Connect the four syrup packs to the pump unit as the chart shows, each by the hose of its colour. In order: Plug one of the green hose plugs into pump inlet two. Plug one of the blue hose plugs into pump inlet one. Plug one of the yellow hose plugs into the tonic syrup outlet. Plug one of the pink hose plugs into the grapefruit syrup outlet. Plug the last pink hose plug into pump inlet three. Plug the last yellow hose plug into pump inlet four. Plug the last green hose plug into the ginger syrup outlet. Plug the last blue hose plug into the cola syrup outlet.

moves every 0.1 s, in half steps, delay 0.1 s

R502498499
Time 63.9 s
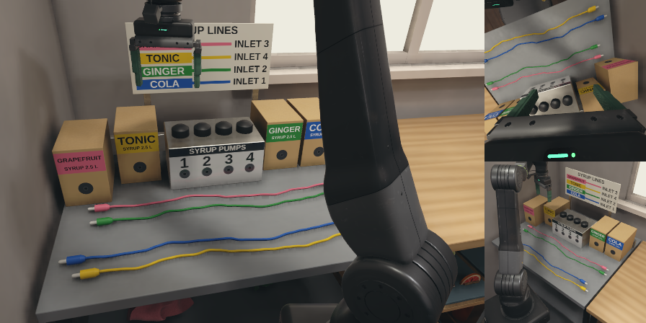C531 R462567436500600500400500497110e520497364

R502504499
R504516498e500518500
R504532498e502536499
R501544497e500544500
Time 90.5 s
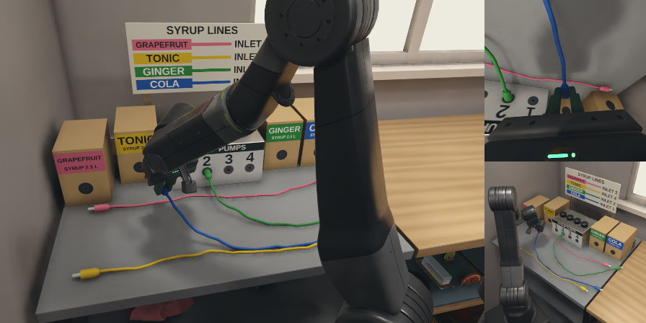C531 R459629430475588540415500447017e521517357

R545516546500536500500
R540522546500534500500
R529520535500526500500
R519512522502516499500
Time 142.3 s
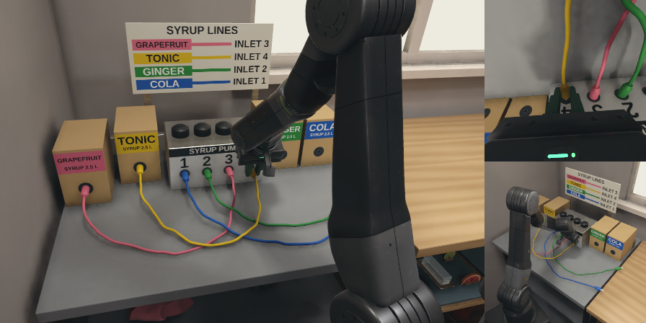C531 R511634459489589544403500476017e534517371

R495500522
R494500520
hold
hold
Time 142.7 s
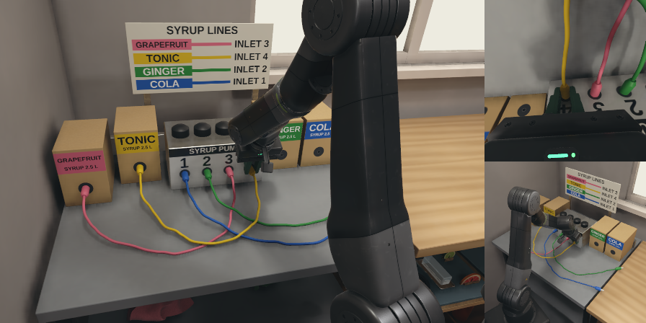C531 R510634461490589543403500476017e534518372

R499500503
R501500497
R500500496
hold
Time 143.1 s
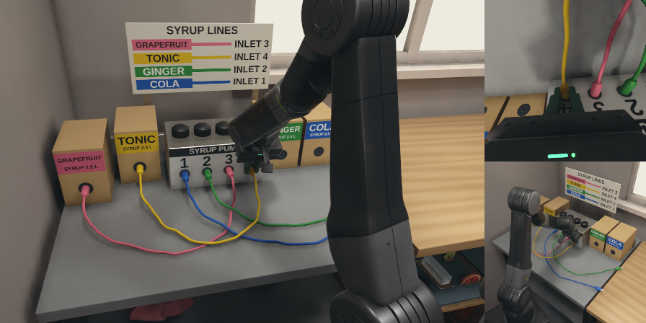C531 R510634461489589545403500476017e534517372

hold
R501500497500500500511
hold
hold
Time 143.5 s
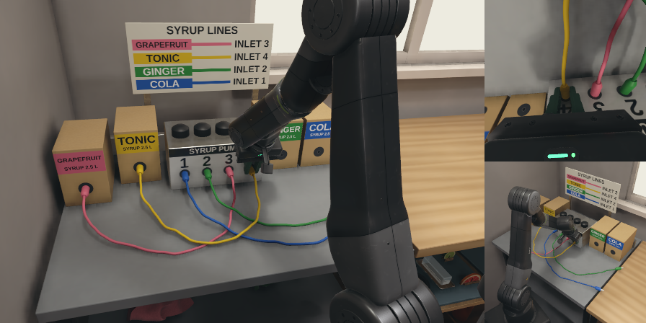C531 R510634461489589545403500476017e534517372

hold
hold
hold
hold
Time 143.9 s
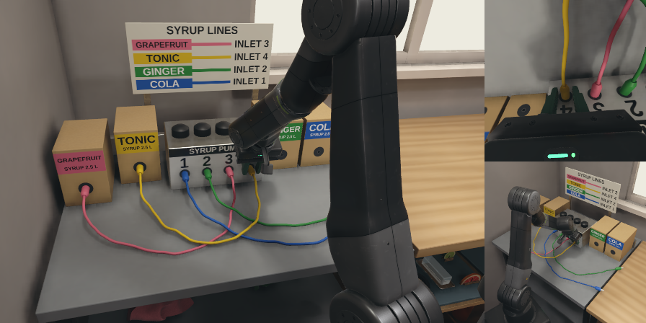C531 R510634461489589545403500476028e534517372

hold
R503486492
R508474488
R526468489500504500500
R545468493500510500500
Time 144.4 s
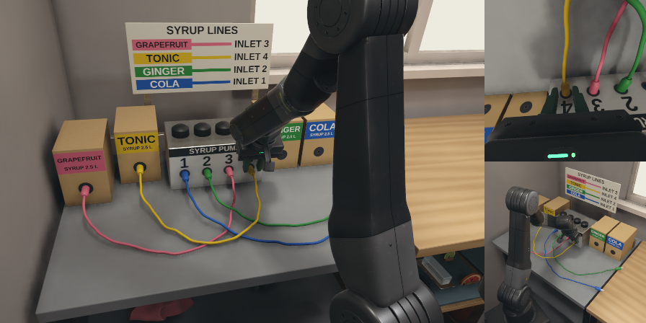C531 R513630460490589545403500477028e537516368

R572476505500518500500
R593488517500524500500
R604498528500528500500
R608500531500528500500
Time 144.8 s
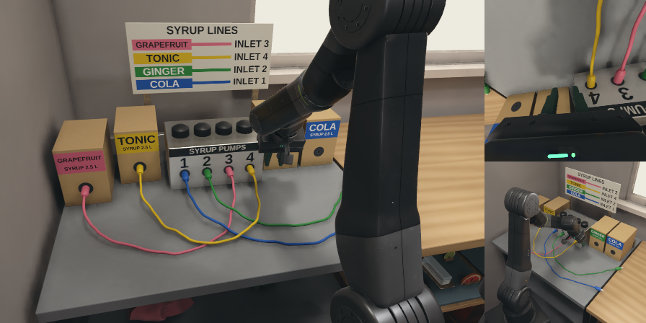C531 R531627463497589546400500493028e542514367

R611500532500528500500
R609500532502530499500
R608500535501530497500
R608502535501528497500
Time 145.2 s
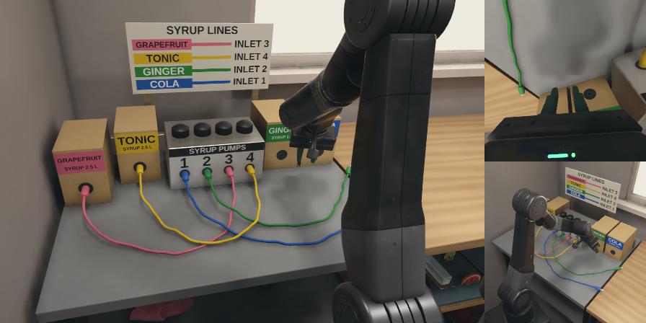C531 R555627470507589546401500515028e548516373

R607504538500528500500
R604508537500528500500
R597520536501526497500
R585528532501522497500
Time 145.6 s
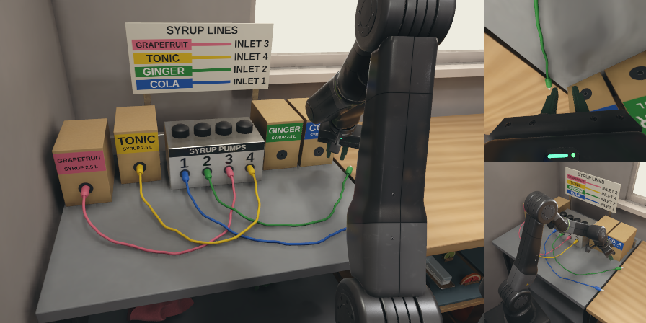C531 R577630478516589543406500534028e554520382

R561526523502516499500
R540518515502512499500
R518508507
hold
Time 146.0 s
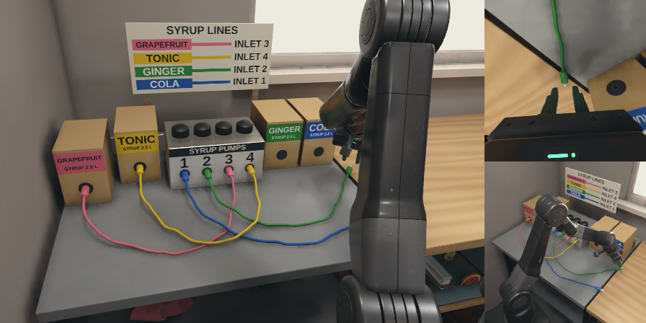C531 R587634482520589542410500543028e557523389

hold
hold
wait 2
R497498499
hold
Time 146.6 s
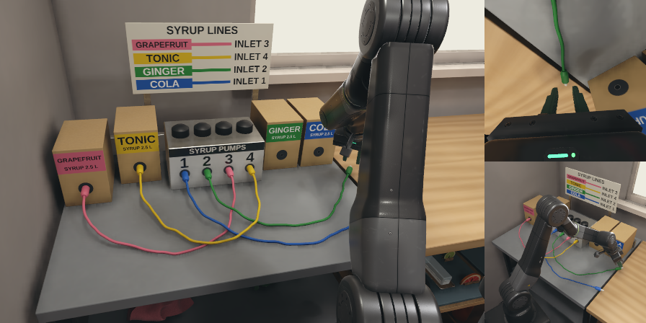C531 R586634482520588542409500543028e557523389

hold
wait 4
R499508498
R499518498
R501532497
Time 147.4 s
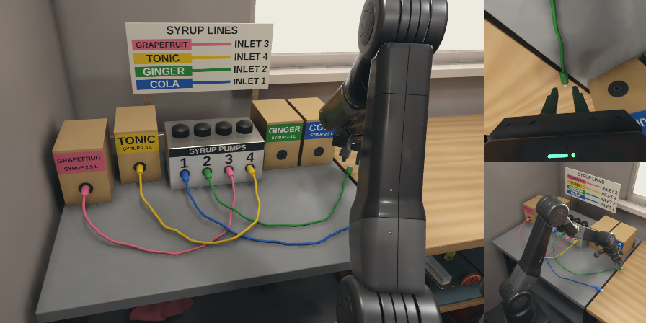C531 R586636482520588542409500542028e557524390

R501540497500498500500
R501536497
R499524498
R499512498
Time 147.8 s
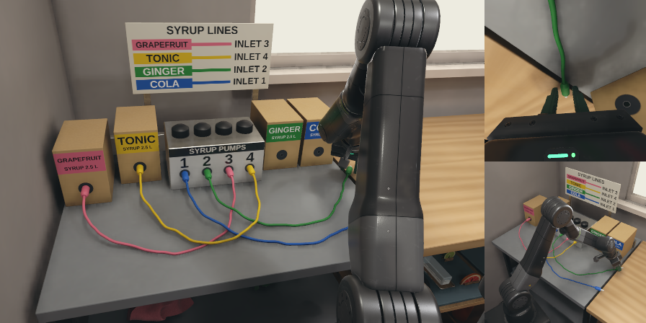C531 R586644482520589542409500542028e558527394

R499502498
hold
R499498498500500500472
hold
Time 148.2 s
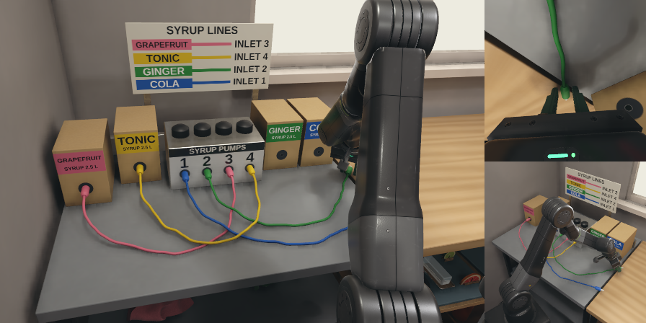C531 R586644482520589542409500542028e558527395

hold
hold
hold
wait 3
R495488498502498499500
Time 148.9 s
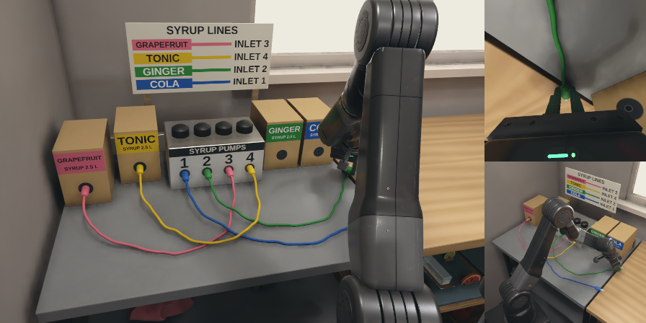C531 R586644482520589542409500542017e558527395

R487478495502494499500
R474462492500490500500
R461452491498484501500
R446452487500478500500
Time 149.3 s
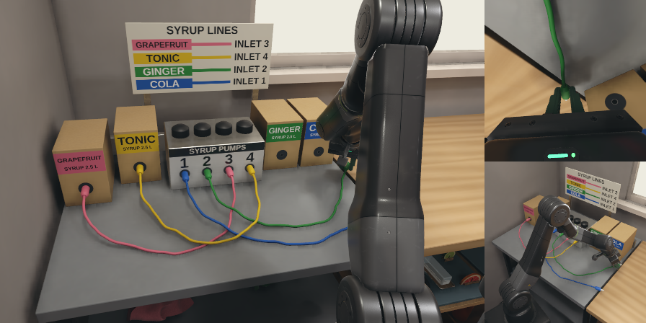C531 R581637481516588544406500535017e556523389

R434462484500474500500
R423474480498470501500
R415484477499466503500
R414488475501464502500
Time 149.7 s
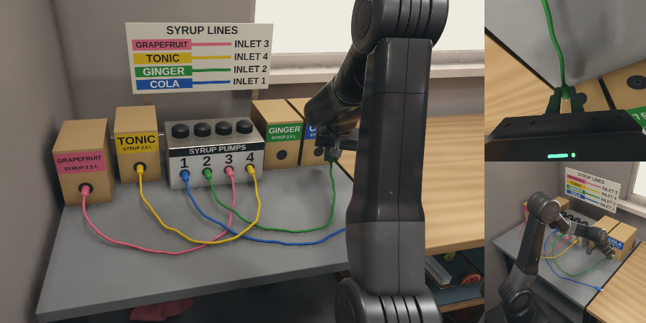C531 R565631477506589546401500513017e551519381

R415488477500466500500
R419494479498468501500
R422502482498468501500
R433510488500472500500
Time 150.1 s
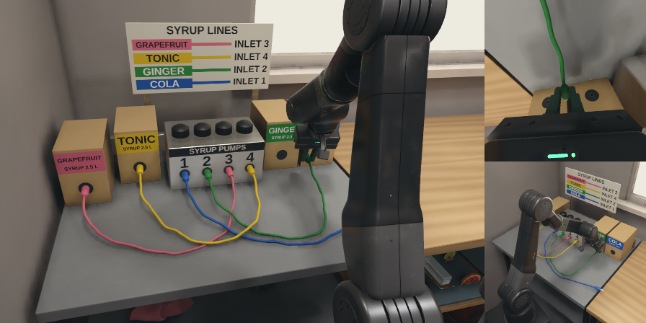C531 R547630473495589546401500488017e547517376

R445518494501478502500
R462518497501486502500
R478512499500492500500
R490506498
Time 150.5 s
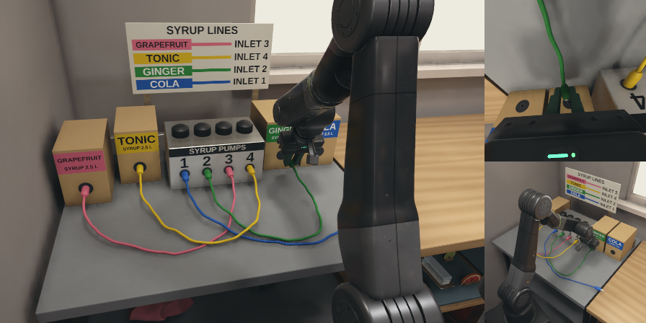C531 R538634472489589545403500476017e544519378

hold
hold
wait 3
R504498498
hold
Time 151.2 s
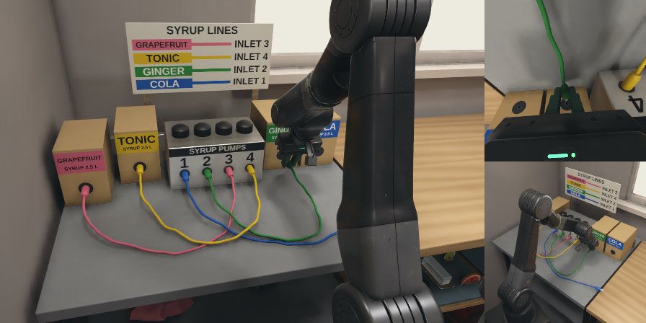C531 R538634472489589545403500476017e544519379

hold
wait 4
R495498504
R491498510498502501500
R492500512
